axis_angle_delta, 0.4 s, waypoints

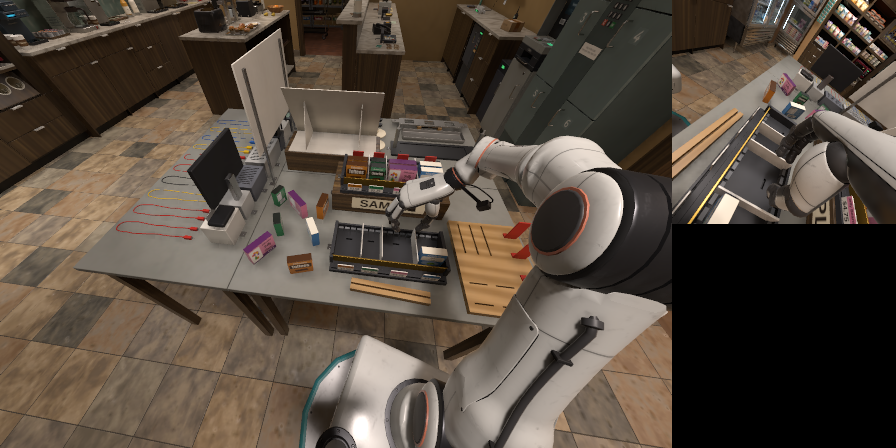R 532 162 135, -1 -2 -100, -27 96 -1, 49, tips 22 32 177, 34 102 178, 9 102 178, -14 57 94, -31 55 85. Base. Camera 11 188 712, 58 26 -77, 41 -91 0

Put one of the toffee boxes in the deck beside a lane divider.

position: 1.7 10.1 -0.7; rotation: 0.37 -0.14 -0.92 1.9; gripper: 4.4; thumb: 0.0 0.3 -0.1; index: 0.0 -0.4 0.0; middle: 0.0 -0.3 -0.1; ring: -0.1 0.0 0.0; little: 0.1 0.0 -0.1
base: 0.0 0.0 0.0
